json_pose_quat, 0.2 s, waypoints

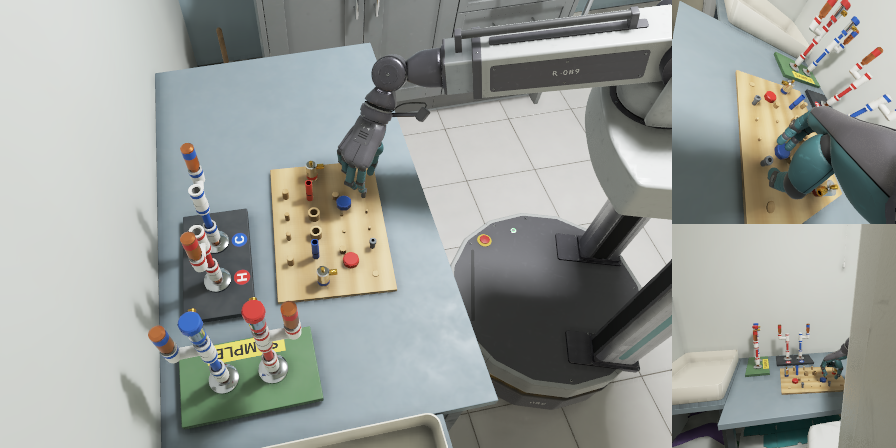R 584 119 891, 0 0 -100, 43 90 0, 35, tips 15 23 122, 24 73 123, 6 73 123, -8 32 78, -18 32 70. Base. Camera 535 835 1803, 9 -54 -84, -99 -13 -2
{"arm": {"position": [0.584, 0.119, 0.891], "rotation": [0.000, -0.222, -0.975, 0.001], "gripper": 0.035, "thumb": [0.015, 0.023, 0.122], "index": [0.024, 0.073, 0.123], "middle": [0.006, 0.073, 0.123], "ring": [-0.008, 0.032, 0.078], "little": [-0.018, 0.032, 0.070]}, "base": [0.000, 0.000, 0.000]}

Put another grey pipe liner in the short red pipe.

{"arm": {"position": [0.584, 0.118, 0.886], "rotation": [0.001, -0.221, -0.975, 0.004], "gripper": 0.036, "thumb": [0.014, 0.022, 0.122], "middle": [0.005, 0.073, 0.122], "ring": [-0.008, 0.031, 0.077], "little": [-0.018, 0.032, 0.071]}}
